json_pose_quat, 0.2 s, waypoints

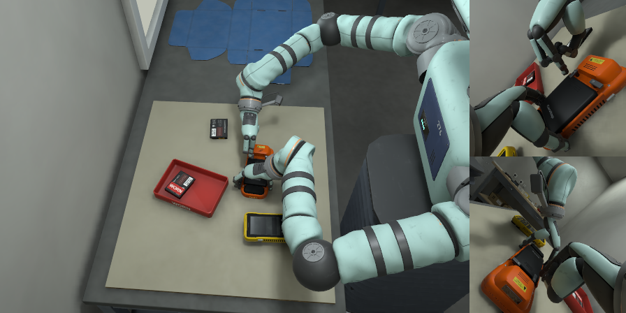R 498 -74 56, 3 39 -92, 7 92 39, 0, tips 18 37 67, 14 41 105, 5 37 62. L 480 6 23, 0 -1 -100, -100 8 0, 68, tips 12 1 104, 18 -79 106, 4 -80 105. Base. Camera 465 593 981, 7 -58 -81, -100 -7 -3
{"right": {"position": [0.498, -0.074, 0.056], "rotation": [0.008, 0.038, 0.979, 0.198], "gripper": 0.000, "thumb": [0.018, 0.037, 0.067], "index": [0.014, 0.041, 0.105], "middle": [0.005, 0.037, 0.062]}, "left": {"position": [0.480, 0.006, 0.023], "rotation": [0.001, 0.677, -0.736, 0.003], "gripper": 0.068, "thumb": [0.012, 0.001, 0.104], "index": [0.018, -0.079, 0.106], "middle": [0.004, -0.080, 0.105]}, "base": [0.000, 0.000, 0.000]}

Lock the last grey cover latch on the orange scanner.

{"right": {"position": [0.481, -0.082, 0.062], "index": [0.014, 0.040, 0.105]}, "left": {"position": [0.481, 0.006, 0.023], "rotation": [0.002, 0.679, -0.735, 0.002], "gripper": 0.053, "thumb": [0.016, -0.040, 0.098], "index": [0.017, -0.051, 0.104], "middle": [0.004, -0.065, 0.104]}}
